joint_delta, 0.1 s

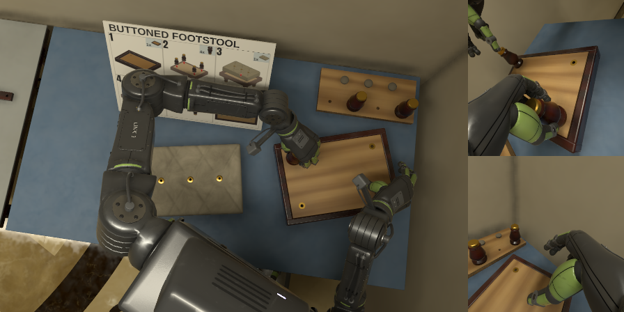R joints 5 14 -17 133 -12 -87 65, 455 -177 177, 40 29 -87, 77 -62 15, 80, tips 15 -1 125, 22 96 126, 6 93 126, -10 40 89, -20 36 71. L joints 58 35 -80 100 85 -54 -38, 396 26 83, -1 0 -100, 6 100 0, 37, tips 15 -22 124, 21 -74 126, 4 -74 126, -12 -67 122, -28 -70 109. Torso joints 454. Base. Camera 129 47 1236, 15 10 -98, 55 -83 0

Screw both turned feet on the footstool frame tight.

R500501501500502500500516t500489498i499508499m498513499r496560534l492560535 L500500500500500500499485t501480495i499515497m500508498r500500500l500499500 B500500500
